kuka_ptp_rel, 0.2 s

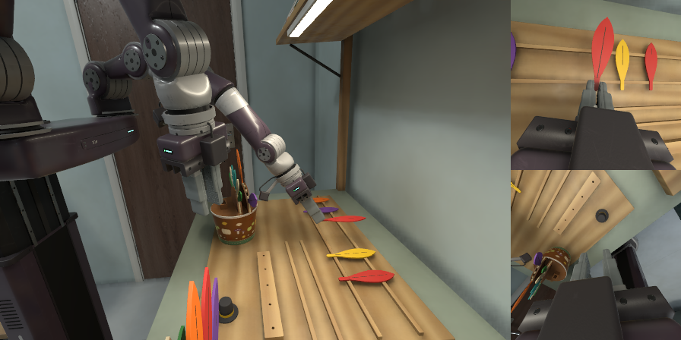R joints 16 21 30 104 20 27 2, 401 -252 251, 2 16 -99, -59 -80 -14, 24. L joints -22 77 22 41 -17 7 32, 649 -42 90, 52 -17 -83, -15 -98 11, 8. Torso joints 881. Base. Camera 474 -621 413, 2 96 -30, 100 -5 -6

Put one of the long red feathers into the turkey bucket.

R: PTP_REL {A1 1.67, A2 -1.51, A3 0.09, A4 -0.85, A5 6.23, A6 5.50, A7 6.69}
L: PTP_REL {A1 0.46, A2 -11.47, A3 6.53, A4 7.71, A5 -0.27, A6 -7.35, A7 -5.42}
L: GRIP(0.0)
SET_torso({t1 2.3})
